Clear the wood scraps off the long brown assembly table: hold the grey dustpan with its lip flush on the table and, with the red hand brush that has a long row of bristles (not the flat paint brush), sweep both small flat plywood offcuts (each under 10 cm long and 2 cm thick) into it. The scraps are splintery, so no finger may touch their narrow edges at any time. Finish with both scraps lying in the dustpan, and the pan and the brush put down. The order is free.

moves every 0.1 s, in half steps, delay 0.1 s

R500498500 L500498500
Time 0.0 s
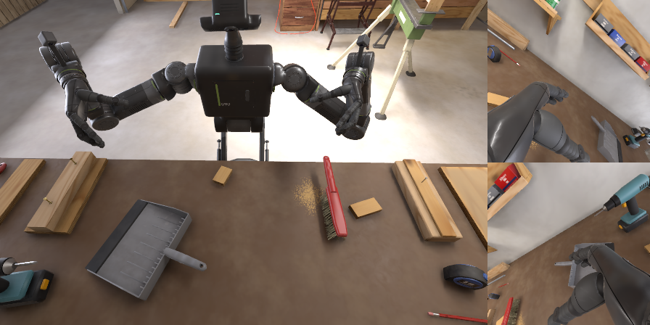C551 R409590364589539476465524410096t515488623i521606624m504606625r487607622l472604602e355636427 L550600379412526460458495590096t515512623i521394624m504394625r487393622l472396602e606661432

hold
Li501500500r500511501l500502501
Li502500500m501500500r500542494l502524507
Li502500500m502500500r502563467l506554496
Lr503549448l507560467
Ll505536455
Ll501509467
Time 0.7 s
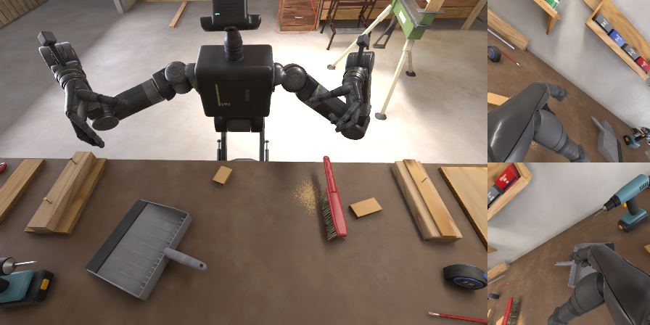C551 R409590364589539476465524410096t515488623i521606624m504606625r487607622l472604602e355636427 L550600379412526460458495590096t515512623i523395624m506394625r489458589l477453595e606660432

Lr500500496l500499486
Lr500500498l500499496
Lr500499496l500499497
Ri501500500r500489501l500498501 Lr500500498
Ri502500500m501500500r500458494l502476507 Lr500500498
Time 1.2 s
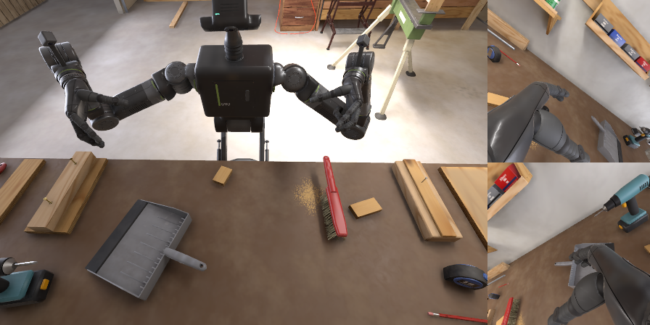C551 R409590364589539476465524410096t515488623i521606624m504606625r487607622l472604602e355636427 L550600379412526460458495590096t515512623i523394624m506394625r490461568l479461561e606660432

Rm502500500r502437467l506446496 Lr500499499
Rm502500500r503452448l507440467 Lr500499499
Ri501500500l504464455
Rl501491467
Rl500501486
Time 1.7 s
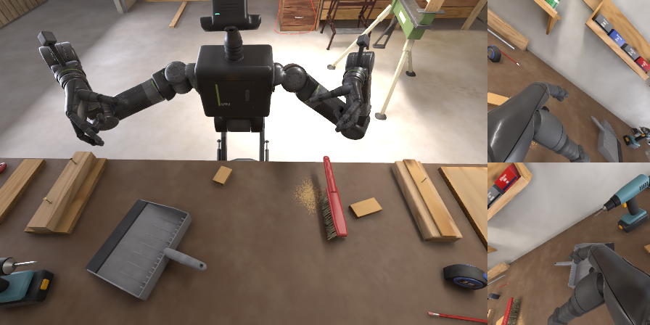C551 R409590364589539476465524410096t515488623i523605624m506606625r490540574l479537575e355636427 L550600379412526460458495590096t515512623i523394624m506394625r490460566l478461560e606660432

Rt500501500m500499500r500500495l501500495
R501502498503504499500l501501497 L501500496502500501500
R501504496508508497500i500499501 L505498493504498500500t500499500i500501500m500501500
R503508493514516492500t500501501m500499500 L508498486507498498500
R504510489518522488500t500502501i500497501m500497500 L510496480511496498500i500501501
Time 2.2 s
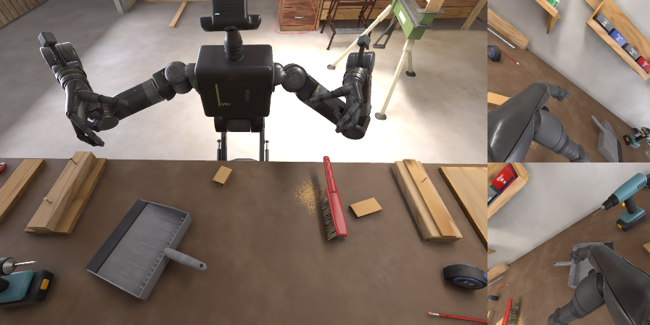C551 R409590363589539474463527411096t515489623i524606624m506606625r490540566l479539560e355636427 L550600379412527460457494590096t515512623i523395624m506394625r490460566l478461560e607660432

R507516483522526487500m500498500 L510498474514496497500t500499501m500502500
R509518482525528486500t500501500i500501500 L512498470517494496500t500498501i501502501m500503500
R510518480525528486500t500502500m500499500 L514500469517492494500
R512518479525528486500t500507502i500498501m500496501r500501498l500500499 L514500469519490495500t500499500m500501500
R512520479525528486500t500502501i500499500m500499500r500501500l499500500 L514502471519490495500t500498501i500501500m500501500
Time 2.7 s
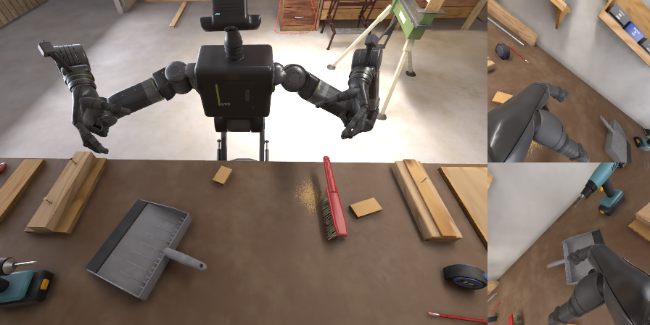C551 R411594359586535462449547428096t515491624i524603625m506603625r490540566l479539560e355633426 L553600372415534461454484587096t515510624i524397625m506397625r490460566l478461560e612650434

R515520478525528486500t500506501i500498500m500498500r500500499l500500499 L513504473517490494500t500492502i499504501m500504500r500500498l501500499
R516522476525528486500t500499499i500502499r500500501l500500501e507480481 L511508477517488494500t500498500i500501500m501500500r500500499l501500500
R517522474525528486500t499500500e503474488 L510510480516488491500t500495501i500501500m500502500
R515524474525530486500t500507501i500501500m500495500r500500499l500500499e507474483 L509512482516486491500t500501499i500501499m500502500r500500501
R517524474527528487500t500500499i501502499m500498500r499500500l501500500e512480475 L508512486516486491500t500497500i500501500m500503500
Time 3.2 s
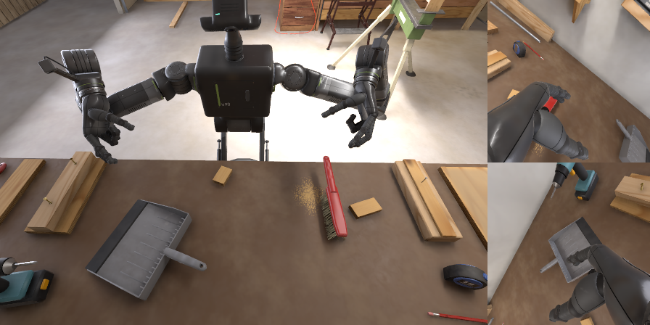C551 R415600353579535450441566453088t515495625i523597627m506600626r490540566l479539560e357629421 L556602366421545459445474579090t515504625i524400626m506399625r490460565l479461559e618635439

R519526473527528487500t500499499i501502499m500499500e515480472 L507514488514486492500t500491501i500504501m500506500r500500498l500500498
R521524474525528486500i500502499m500499500r500500501l500500501e514476475 L511516489514486492500t500499500i500501500m500501500r499500500l500501500e509378581
R522526472525528486500t500499500i500504498e513476477 L507518492514484492500t500497500i500504500m500503500r500500499l500500499
R522524472526528484500t500501500e517474474 L507518494513484490500t500504499i500499499m500499500r500500501l500500501
R520526471526528484500i500506498m500499500e519476473 L501520496513486490500t500502500i500499500m500501500
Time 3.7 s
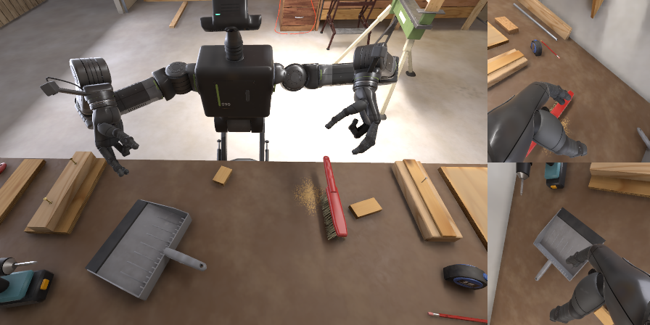C551 R419606345570538440442580484084t515496624i523595627m506597625r490540566l478539560e361623415 L559607362429556456433468568081t515500625i524404626m506404625r490460565l479461559e621609454

R521528468525528486500t500506501m500497500r500500499l501500499e518478475 L504522495513484490500t500503499i500499500
R524528466527528487500t500501500i501506498m500498500r500499500l501500500e522480472 L503522497511484489500t500499500i500501500m500501500
R523528468527528487500t500501500i501503498r500500501e528484466 L503522499511484489500t500493500i500504500m500504500r500500499l500500499
R525526469526526484500i501497498r500500501e527482470 L504522501511484489500t500498500m500502500r500500501l501500500
R525528469525526486500t500506501i500504499m500496500r500500499l500500499e525480473 L503524503511484489500t500495500m500503500r500500499
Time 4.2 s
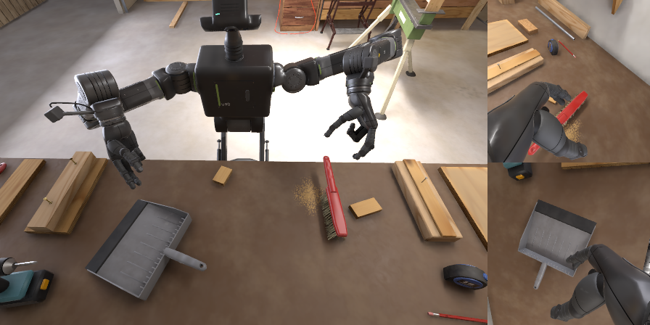C551 R424614337559545433453587516081t515500625i524596627m506594625r490540566l479539560e366618407 L560613361441566454423469555079t515500625i524405626m506406625r490460566l479461559e617592458

R524528466525528486500t500501500i500506498m500499500r500500499l499500500e528482472 L502524505509484488500t500502500i500501500m501500500r500500501l500500501
R524528466525528486500i500500499m500499500l499500500 L500526504508482490500i500499500m500501500
R525528465526528484500t500499499i500497499l500500501 L500526504508482490500t500499500i500499500m500501500
R526528465526526484500i500497500m500499500l501500500 L500526506511484489500t500493500i500502500m500503500r500500498l500500498
R526530465525528486500t500501500i500496500r500500501 L502526507509484488500t500501500i500499500m500501500r500500499l501500500
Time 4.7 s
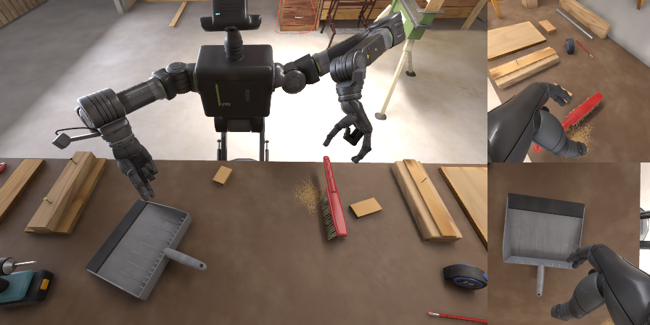C551 R430621328549553431471585544078t515501625i524596626m506593625r490540566l478539560e374615400 L562620362454574452413472540076t515498625i524406626m506408625r490460566l479461560e611580456

R526528465525528486500t500501500i500499500 L501528509509482488500t500496500i500504500m500504500l500500499
R526528465525528486500t500507500i500497500m500496499r500500499l500500499 L500528511509482488500t500502500i500502500m499500500r500500501l500500501
R527530463525528486500t500501500i500497500m500498500r500501500l500499500 L500528511509482488500t500499500i500501500m500501500
R527530463525528486500t500503500i500498500m500498500l500500499 L498528510507484488500t500494500i500502500m500503500r500499499l500500499
R527530463523528485500t500499500i500501500r500500501l500500501 L497530512507484488500t500501500i500499500m500501500r500499500l501500500
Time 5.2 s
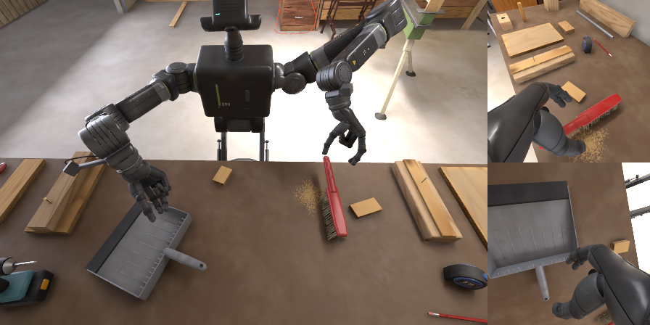C551 R437629319540563433494575566070t515506625i524592626m506589625r490540566l479539559e386615391 L563628363469582452406478524071t515495625i524409626m506411625r490460566l478461560e603569451

R527530463524528483500i500501500 L499528513507484488500t500497500i500503500m500503500r500500499l501500499
R527530463526526484500t500504500i500498500m500497500r500500499l500500499 L499526513506484490500t500503499i500499500m500499500r500500501l500500501e475480466
R527528463525526486500t500500499i500498500m501500500r500500499l501500500 L497522512506488491500e483492466
R526526465522526487500t500501500i500499500m500499500 L498520510505490493500t500502500i500499500e491498468
R522522472517522489500t500498500i500497500m500501500r500500501 L499514508504492495500t500498500m500501500e496502473
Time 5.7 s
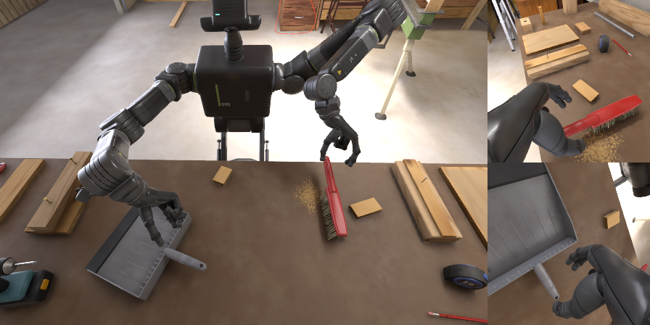C551 R444638310534573440520557580067t515507624i524591626m506587625r490540566l479539559e401615384 L563635366483587454402486511068t515494624i524409626m506412625r490460566l479461560e596562443

R516516481514516492500 L499510508504492495500t500499500i500503500m500499500e499506476
R509508488509510495500i500498500 L498506506e500506483
L499502504501498498500t500501500m500499500
hold
hold
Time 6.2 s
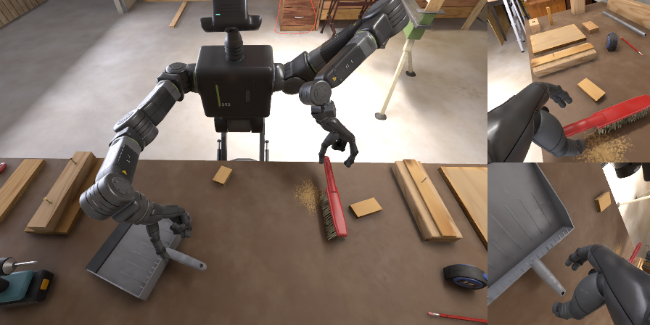C551 R448642305531577444533546582067t515506624i524588626m506588625r490540566l479539560e411613381 L563638367488589455401490505067t515494624i524412626m506411625r490459566l478461560e596563439

hold
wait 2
R499498504
L497496503
hold
hold
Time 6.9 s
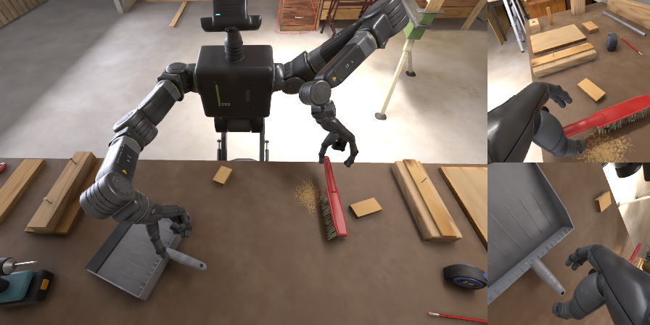C551 R448642305531577444533547582067t515506624i524588626m506588625r490540566l479539560e411613381 L563638367488589455401490505068t515494624i524412626m506412625r490459566l478461560e596563439

R497498503
hold
R498500499t500503500i500498500m500497500 L498500499t500497500i500502500m500503500
R503514488496500500500t500504500i500499500m500498500r500500499 L496514488500498500500i500501500m500502500e503512471
R504532478493500502500t500511500i500495500m500495500r500500497l500500498 L494534476t500489500i500504500m500505500r500500498l501500498e508528447
R504554478t500504500m500496500r499500500l499500500 L496554477500498500500t500496500m500505500r500501500l501500500e517546436
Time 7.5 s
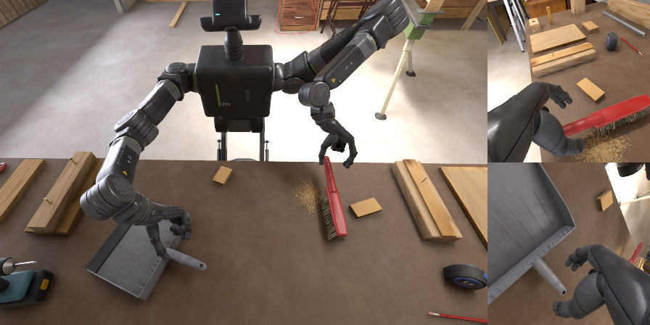C551 R448644303531576443533548581063t515509624i524587626m506586625r490540566l479539560e412613381 L563640365489589455401490505063t515492624i524413626m506414625r490459566l478461560e595563437

R503562486497500501500t500504500i500496500m500495500r500500501 L497562486t500496500i500504500m500505500e513544445
R501556498t500502500i500495500m500495500l500500501 L497556497t500498500i500504500m500505500r500500501l500500501e512538458
R499542504m500496500 L497542503i500504500m500504500e518544466
R496520505t500502500i500499500m500499500 L498520506t500498500i500504500e518536481
Rt500510499i500496499m500495499r500500498l501501498 Lt500496500i500502500m500503500r500500499l500500499e510520491
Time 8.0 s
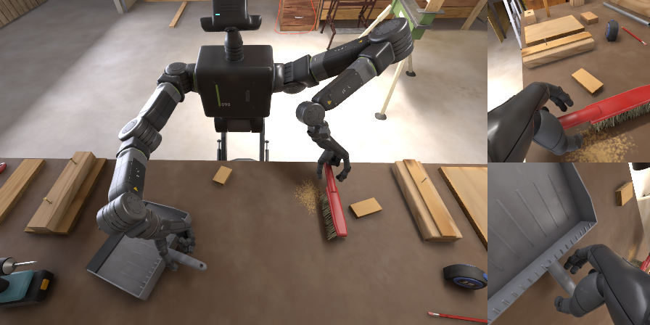C551 R448657301530575441533550580049t515515624i524579626m506579625r490540566l478539560e412620381 L562653363489589455401490504049t515485624i524420626m506421625r490460566l479461560e599573425

Rt500502500i500498500m500498500r499500500l501500500 L499500502t500490499i500504499m500505499r500500497l500500498
Rt500507499i500494499m500495499r500500499l500500499 Lt501484497i500507499m500508498l501500497
Rt500502500i500496500m500496500r500500501l500500501 Lt502476494i499513498m500513497r500500497
Rt500503500i500496500m500496500 Lt502474492i499515497m500514496r500500497l501499497
Rt500502501i500497501m500496501 Lt502478493i499513498m500512497r500500497
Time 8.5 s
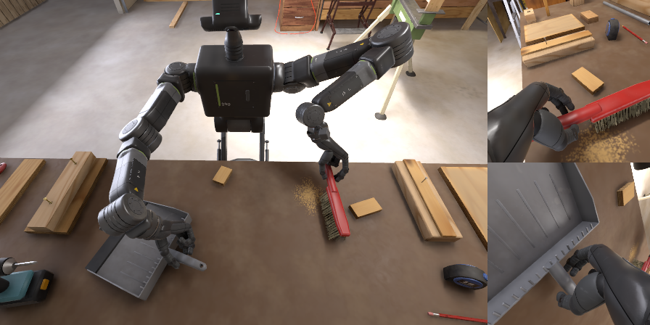C551 R448657301530575441533550580035t515523624i523573625m506573625r490540566l479539559e412621381 L562654363489589455401490504018t517466621i523431624m506433623r490460562l479461557e600576424

Rt500503500i500496500m500496500 Li499513497m500511497r500500497l500500498
Rt500504500i500495500m500496500 Lt501481493i499513497m499512497r500500497l500500498
Rt500504500i500495500m500495500 Lt501478491i499514496m499513496l500500498
Rt500504500i500495500m500496500 Lt501477491r499499498l500499498
Rt500504500i500498500m500495500 Lt501476490m500513496
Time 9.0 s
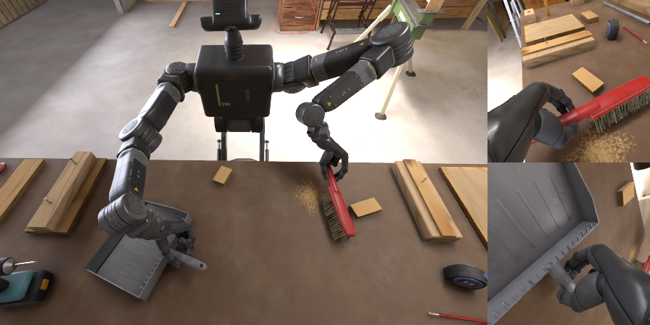C551 R448657301530575441533550580025t515527624i524567626m506566625r490540566l479539560e412621381 L562653363489589455401490504016t517466622i523433624m506436624r491460558l479460553e600576424

Rt500502500m500499500
Rt501513496i499493498m500494498r500500498l500500499 Lr500499499l500499499
Rt502525491i498487496m500489495r500500497l500500497
Rt503530488i498484495m500486494r500500497l501500497
Rt502528489r500500497 Li498513497m499512495r500498499
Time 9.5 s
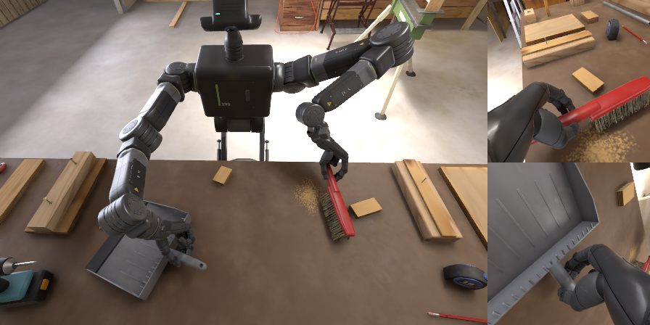C551 R448658301530575442533549581019t516530624i523565625m506564625r490540564l479539558e412621381 L562653363489589455401490504016t517466623i524434624m507436624r490459557l478458551e600576424

Ri498485495m499486494r500500497l501501498
Rr500500497l500500498
Rt501528489r500500497l500500498
Rr500500497l500500498
hold
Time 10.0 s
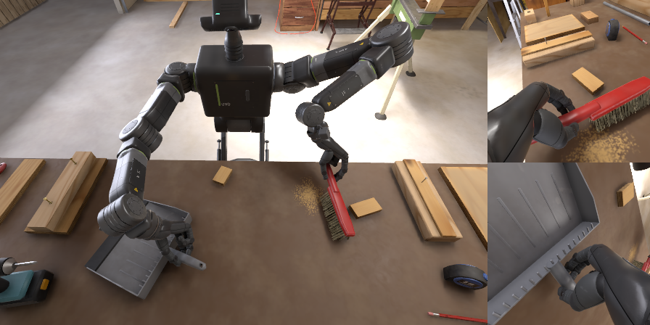C551 R448657301531575442533549581018t517531624i523564625m506564624r490540560l479540554e412621381 L562653363489589455401490504016t517466623i523434625m506436624r490457556l478458551e600576424

Rr500501498l500501498
hold
R497496501
Rm500487495r499501499l500501499
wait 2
R500496506499494504500r500502499 L499494502
R502494511500486506500 L500490504
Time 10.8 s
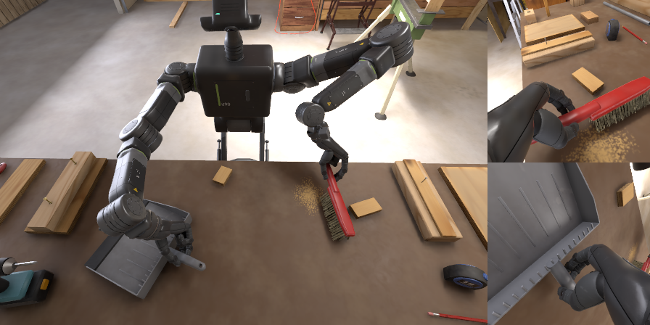C551 R448657301531575442532549581017t517531624i523564625m506564624r490542556l478542551e412620381 L562653363489589455401490504016t517466623i523434625m506436624r490457556l478458551e600576424

R503492519499474508500 L502486507
R501492524500466511500t499527489 L503482510
R502492529499462513500 L502480511
R502490529500462515500 L502476511
R504490529498462516500t496527489m499489496 L505474510
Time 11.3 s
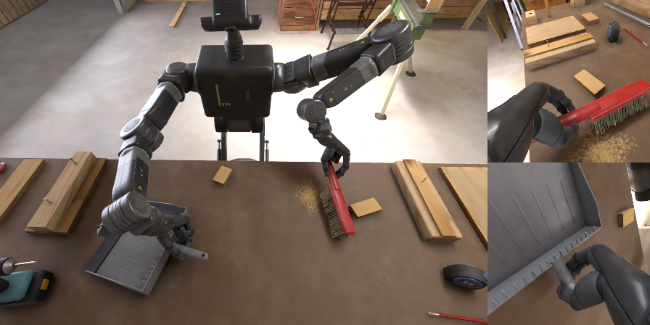C551 R450656306538578450508551586016t519532624i523564625m506562623r490543556l478542551e414619380 L563650364489589455401489504016t517466623i523434625m506436624r490457556l478458551e602576426

R504492527498460516500 L507472509
R504492527497462518500 L512476507498502499500
R506492528494464521500e491478501 L519476505496504499500
R508492529491466524500t495526489e481474505 L526484504496506499500t500475489
R506494528491466524500 L532490502496508499500
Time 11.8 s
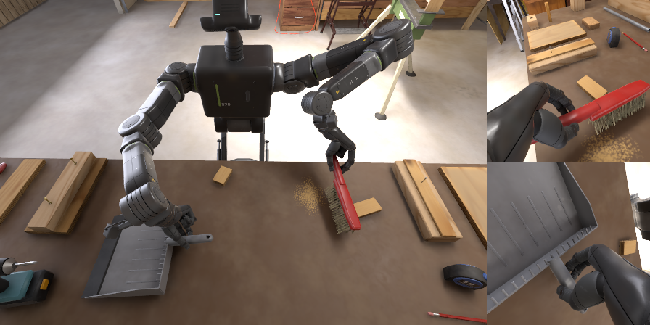C551 R451655312540583460473552581016t519532624i523564625m505561623r490543556l478542551e413616381 L567645365488589455401490506016t517466623i523434625m506436624r490457556l478458551e605577432

R507494526488468525500t494527489m501491498 L534496500496510499500
R508494524486470525500e485482505 L535496499496510499500
R508492524482470523500i499486496m500489496e481474505 L533496502496510499500
R506490524480468522500t498514494i499488497m499494498e477474508 L535494505497510497500
R508488524479468522500 L535496509497510497500
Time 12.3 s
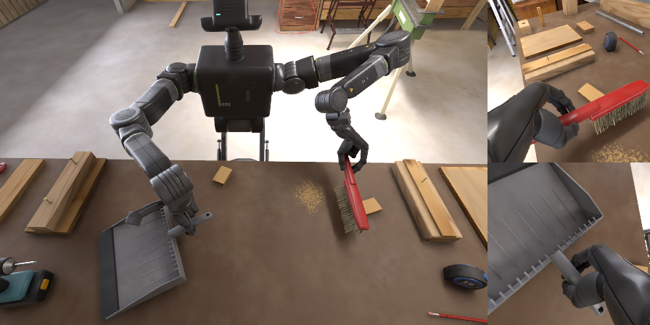C551 R454654318534585460442552563000t515543620i523558623m506552621r490544555l478542551e408611382 L575645365485588455402490515016t517466623i523434625m506436624r490457556l478458551e614588442

R508488524479468520500t498515493i499489496m500497499 L535496509496510499500
R508486523478468517500t499517493 L534496511496510499500
R506488522479468515500 L532496512496510499500e520674508
R507488520480466512500 L529496514496510499500e500688494
R506490517481464510500 L530500516498510499500e486666497
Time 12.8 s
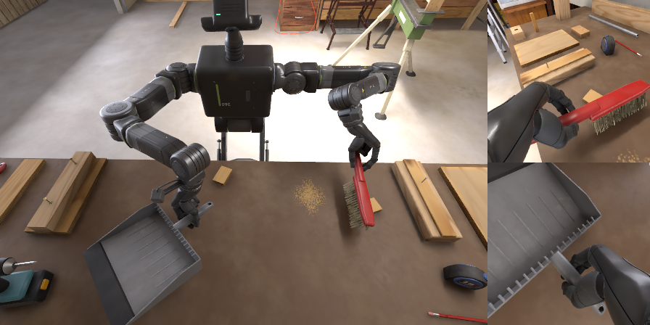C551 R456652323534583455421551534000t514541621i523557623m506551621r490544555l478542551e402608384 L584644367481588456403492524016t517466623i523434625m506436624r490457556l478458551e621616449

R507490516484460507500 L529498518496510499500e479618509
R505492515487460506500 L530496522497508497500e484578524
R505492515490460503500 L531496525497508497500e486554531
R506496513493460502500 L528496526496508499500e488544536
R507496509495458502500 L527496525496510499500e489536539
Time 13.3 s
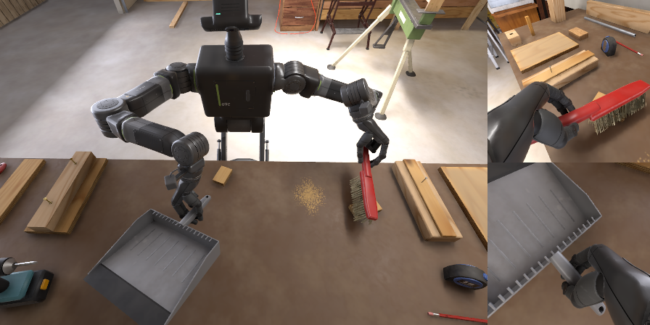C551 R458651326546579460414550501000t514541621i523557623m506551621r490544555l478542551e394607388 L592645372479588457406493532016t516466623i523434625m506436624r490457556l478458551e618644452

R508496507495458502500 L527496525498510499500e489530539
R508496507495458502500 L526498527498508499500e488526536
R508496507497458503500e483516506 L523496528498508499500e489522539
R509496506497458503500 L521496530498508499500e489518539
R509496504497460503500 L521494528498508499500e489516539
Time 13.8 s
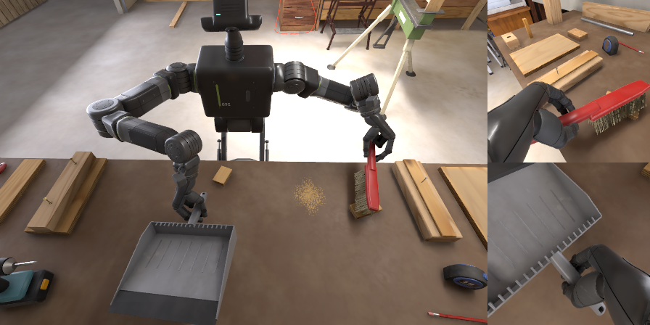C551 R461651328556580477418549469000t514541621i523557623m506551621r490544555l478542551e390609390 L598645378476587458408494539016t516466623i523434625m506436624r490457556l478458551e615652461

R510496502495460502500 L523496530498508499500e487522534
R510496502495460502500 L523496530498508499500e485528528
R513496501494458504500 L520496531497508501500e484522530
R513494501493458506500 L518494531497508501500e486514535
R515496500491460505500 L517496533498508499500e486514531
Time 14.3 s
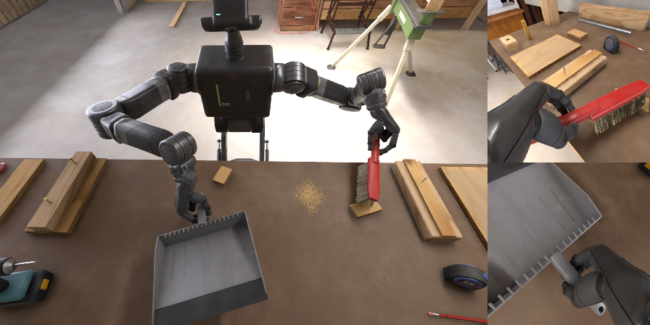C551 R465651329559581496433545441000t514541621i523557623m506551621r490544555l478542551e388611390 L604645385473587459411494546016t516466623i523434625m506436624r490457556l478458551e612656469

R513496499490460505500 L517498533498508499500e482520523
R514496497490460505500 L517496533497508501500e484512530
R515496495489460506500 L515496532499508502500e488504536
R517496494487460506500 L515496532500506500500
R518494492485460505500 L514496531498506499500
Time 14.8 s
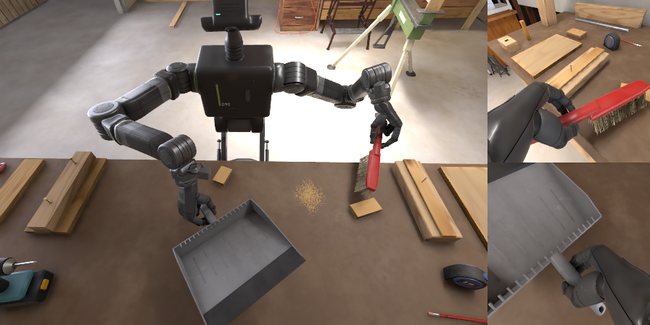C551 R469651329553584510456538419000t514541621i523557623m506551621r490544555l478542551e389611390 L609645393470587461415494552016t516466623i523434625m506436624r490457556l478458551e609659477

R518496492486462503500 L512496529497506501500e486512520
R519496490486462503500 L511496526497506501500e488502525
R522496487485460500500t500516493i498489496 L509496525500504500500e492498525
R524496483485460500500 L507496520500504500500e493498523
R528502479488462504500 L506496517
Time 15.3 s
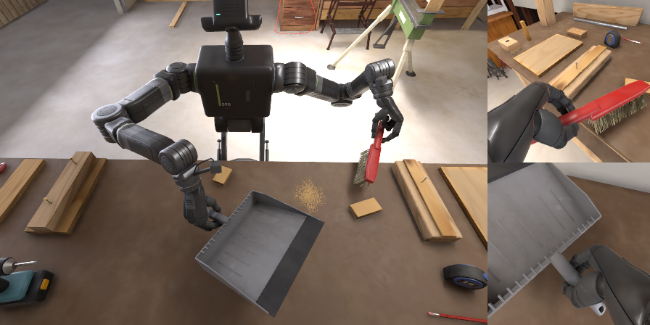C551 R474651326545588518485527405000t514541621i523557623m506551621r490544555l478542551e392613388 L612645399469587463417494556016t516466623i523434625m506436624r490457556l478458551e606660483

R530508477493466508500 L505496515497504501500
R525514480496476509500 L504498512
R516514487498486510500 L503496510t499474489i500512496
R507508494498494506500
hold
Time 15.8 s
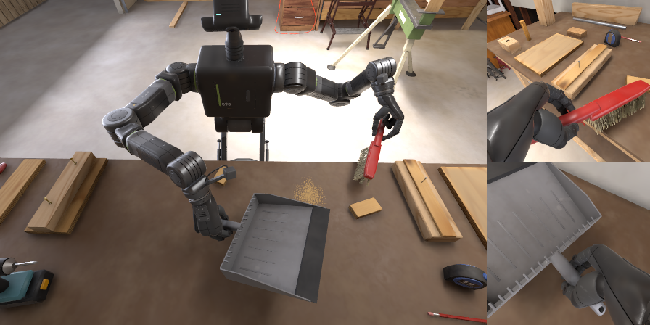C551 R480654322532592524505524403000t514541621i523557623m506551621r490544555l478542551e400614384 L613645402467587463418494557016t516467623i523434625m506436624r490457556l478458551e604661485

hold
hold
hold
R499498502502496501500 L502512501495504496500
R503498503506490507500 L505526498490510492500
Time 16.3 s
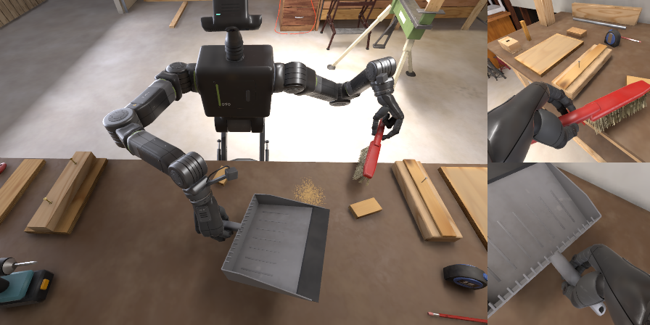C551 R480654321532592524505523403000t514541621i523557623m506551621r490544555l478542551e401614384 L613645402468587463418494558016t516467623i524434625m506437624r490457556l478458551e604661485

R507500505509484514500i498488495 L504536480487514490500
R509500506512480520500 L497534458487516490500
R508504507513478522500 L486522432490516494500
R508504507514476525500 L477506416494514498500
R508504507514476525500 L472496407498512499500
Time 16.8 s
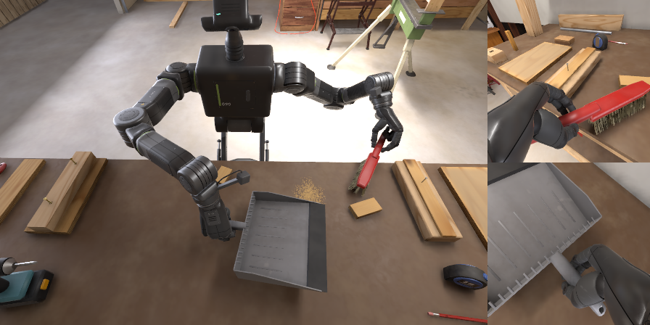C551 R481656323513592536515534407000t514541621i522556623m506551621r490544555l478542551e410612381 L613653392469586460426504567016t516467623i524434625m506437624r490457556l478458551e600667486

R508502507513478522500 L469496410498508499500
R506504507510482519500 L466494418497504501500t501473488i498511497
R504506506508484514500 L462494421e538452453
R502512505505490509500 L461492425497498501500
R500514504 L460494426497496501500
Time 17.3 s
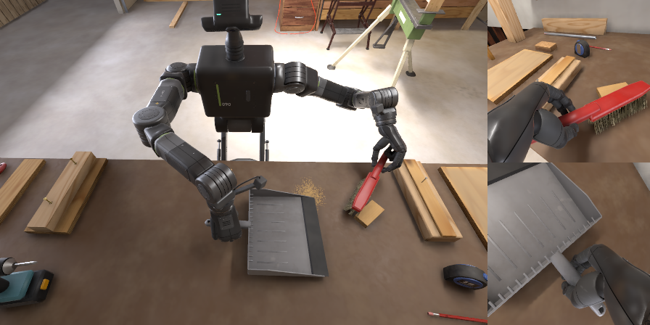C551 R482658325489588545522547414000t515541621i522557623m506551621r490544555l478542551e425610380 L605653370467586462430504571016t516467623i523434625m506437624r490457556l478458551e610658473

R499514504 L459494430497490501500
R497512501 L457494434497482501500
R497508501 L455492439498476499500
L455492446498472499500
L463494458497476501500
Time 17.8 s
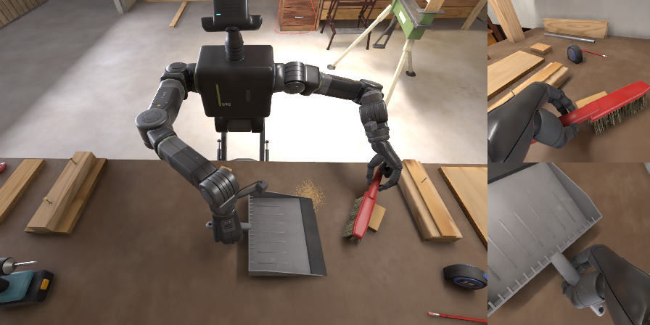C551 R482662325488588546522548415000t515542621i522556623m506551621r490544555l478542551e427612380 L595653353472587458422504562016t516467623i523434625m506437624r490457556l478458551e619641460

L473492470497480501500
L482476486
L489458500497494501500
Rt499515494 L512454509497486501500
L537462510497476501500
